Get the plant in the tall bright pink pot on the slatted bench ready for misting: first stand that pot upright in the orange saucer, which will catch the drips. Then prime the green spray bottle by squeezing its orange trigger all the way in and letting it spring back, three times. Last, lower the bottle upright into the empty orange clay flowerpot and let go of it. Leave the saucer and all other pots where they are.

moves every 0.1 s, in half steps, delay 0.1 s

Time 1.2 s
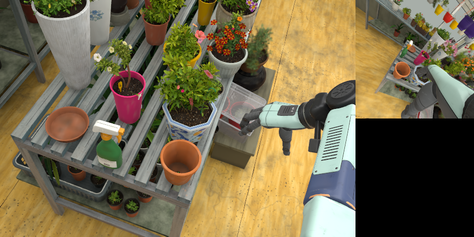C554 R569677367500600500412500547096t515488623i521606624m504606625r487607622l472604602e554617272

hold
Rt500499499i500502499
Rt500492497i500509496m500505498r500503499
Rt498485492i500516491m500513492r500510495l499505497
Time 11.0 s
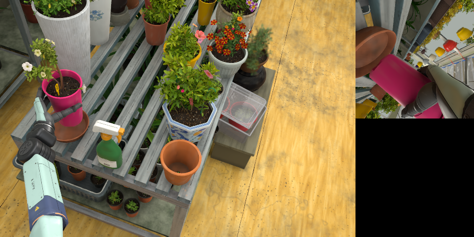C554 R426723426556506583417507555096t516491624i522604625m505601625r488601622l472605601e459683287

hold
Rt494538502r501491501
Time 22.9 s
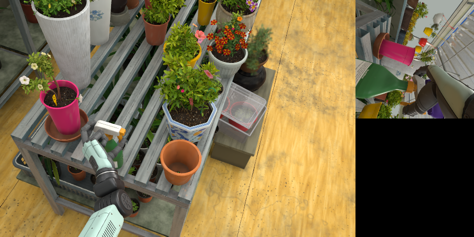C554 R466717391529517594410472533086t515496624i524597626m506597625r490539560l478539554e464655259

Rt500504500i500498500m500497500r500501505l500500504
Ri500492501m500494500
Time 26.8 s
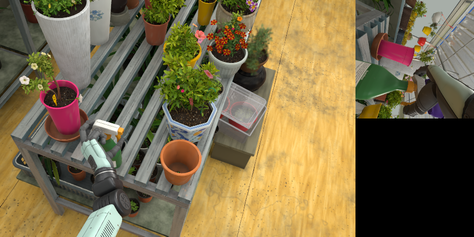C554 R465717392529517594411469533083t515498624i524596625m507597625r490540566l479539559e463657259

R494500502501500504500i499482501m499481498r500500497
Rt500536495i499479500m499478498r500500497l501501497
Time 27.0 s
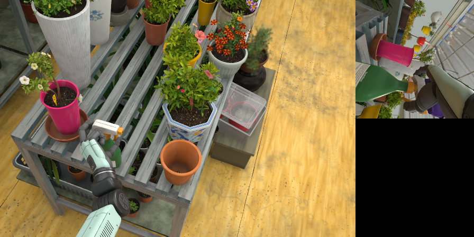C554 R464718392529517594411468533071t518507625i524593626m507594625r490540563l479539557e463657260

Rt499534494i499479499m499478497
Rr500500497
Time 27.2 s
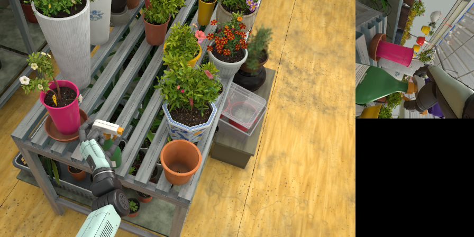C554 R464718392528517594411467533071t517506625i524592626m506593625r490540562l479539555e463657260

Rt499535494i499481499r500501497l500500498
hold
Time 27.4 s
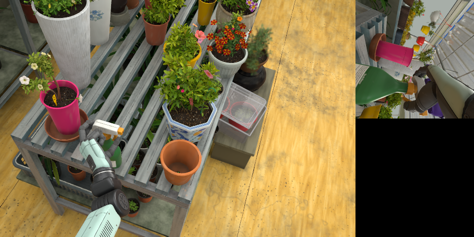C554 R464718392528517594411467533070t517505625i523590626m506591625r490540560l479540554e463657260

R502500499t499528497i500487500m500486499r500500498
R506500498498500494500t500510500i500496500m500495500r500500501l500500501
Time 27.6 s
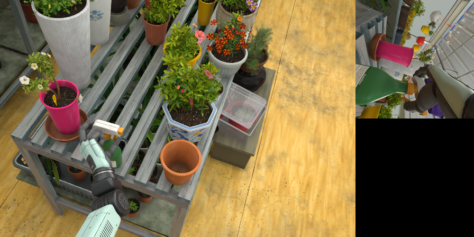C554 R464718392528517594412467533070t517505625i523590626m506591625r490541559l479540553e463657260

R510500497497500490500t500499500i500501500m500501500
R510500497497500490500t500497500i500503500m500503500r500500502
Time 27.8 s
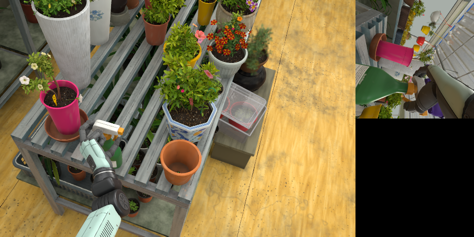C554 R464717392529517594411468533074t517503625i524591625m506593625r490540559l479540553e463657260

Rt501499501i500503501m500504500
Rt502490499i500509500m500512500r500500502l500500502
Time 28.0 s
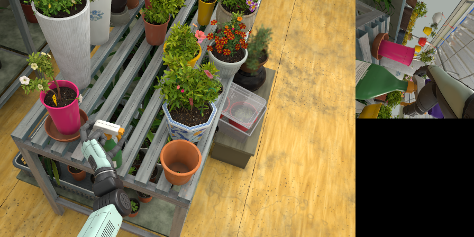C554 R465717392529517594410471533084t515497624i524595625m506596625r490540560l479540554e463656260

Rt501488498i500509499m500513500r500500503
Ri500509498m500509500r500501504
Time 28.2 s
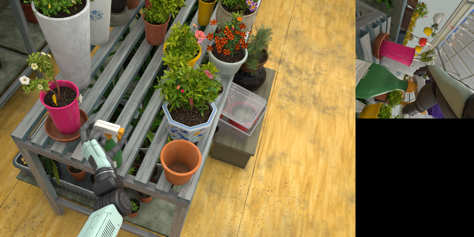C554 R465718392529518594410472533096t517489623i524603625m506605626r490540562l478540556e463656259

R500500500499500498500t499498499i500503499m500502500l500500502
R500506500496498495500m500498500r500500502e499502498
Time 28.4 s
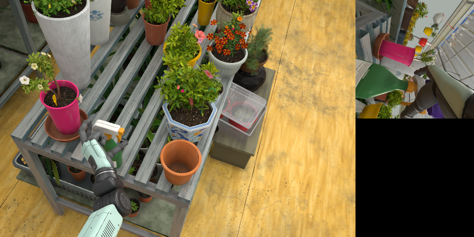C554 R465718392529518594410472533096t516486622i523604625m506608625r490541564l478540556e463656259

R500514500492498491500t499507502i500493501m500492500r500499502l501499503e501498502
R500528500487496485500t499518502i500488501m500487500e515482514
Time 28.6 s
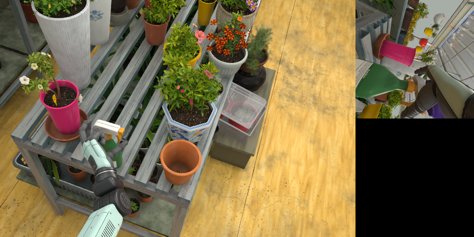C554 R465718392529518594409473533096t516487623i524606624m506607625r490541565l478540557e464656259

R504542502480494477500t499518502i500487501m500488500e569426559
R501546502478494474500i500489500m500488500l500500501e629384605
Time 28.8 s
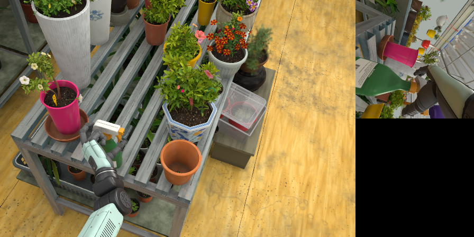C554 R465720392529520594408479533085t515497625i523596626m506599625r490540566l479539559e464655260

R500544500477492473500t501497500i500489500m501500500e661376623
R490524501483492477500i500489500e634410596
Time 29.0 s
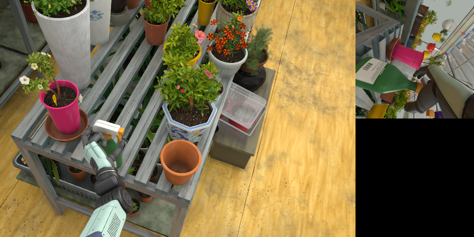C554 R466725392530524592406488533072t514504625i523590626m506593625r490540566l479539559e471647267

R487508500487492482500i500489500e587450555
R489502502492494488500i500489500
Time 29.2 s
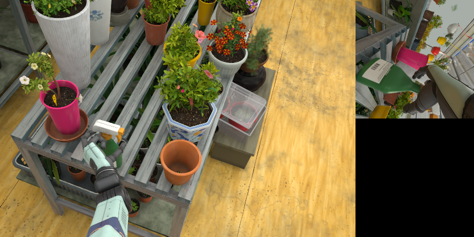C554 R465727392529526592405495531077t515498625i524583626m506598625r490540566l479539560e484639276

Ri500488500
Rt500510501i500498499m500494500r500500499l500500499
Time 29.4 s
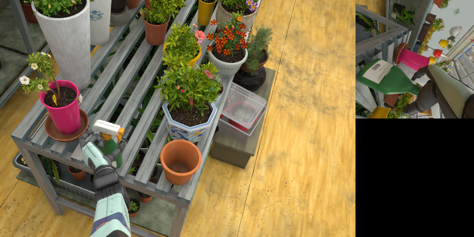C554 R464727392529527592405499530076t515497625i524576626m506599625r490540566l479539560e488636278

Rt500502500i500498500m500498500r499500500l501500500
Rt500503500i500494500m500495500l501500500
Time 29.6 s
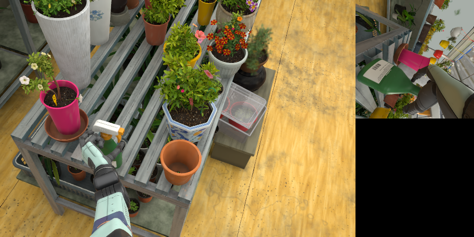C554 R464728392529527592404500530067t515502625i524573625m506595625r490540566l479539559e489636279

Rt500501499i500496500m500495500r500500501l500500501
Ri500494500
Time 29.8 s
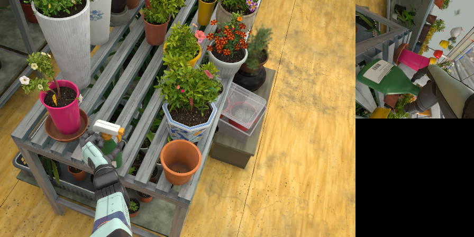C554 R464728392528527592404500530066t515501625i524570626m506595625r490540566l479539559e489636279

Rt500503500i500499500m500495500
Rt500505500m500495500
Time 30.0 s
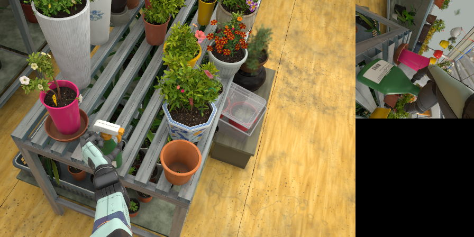C554 R464727392528528592404500530061t515503624i524568626m506590625r490540566l479539560e489636279

Rt500505500m500495500
Rt500505500m500495500
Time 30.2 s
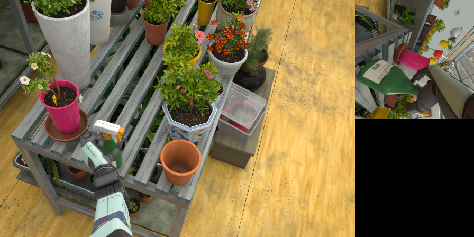C554 R464727392528528592404500530058t515505625i524568626m506588625r490540566l479539560e489636279

Rt500505500m500495500
Rt500505500m500495500
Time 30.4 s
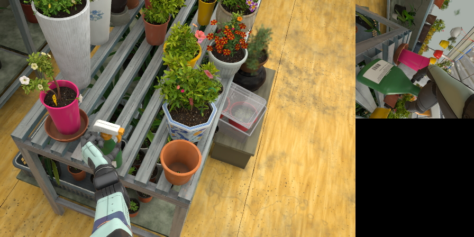C554 R464727392528528592404500530054t515508624i524569626m506585625r490540566l479539560e489636279

Rt500505500m500495500
Rt500505500m500495500
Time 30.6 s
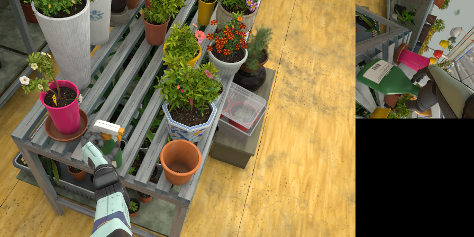C554 R464727392528528592404500530049t515511624i524569626m506582625r490540566l479539560e489636279

Rt500505500m500495500
Rt500505500m500495500
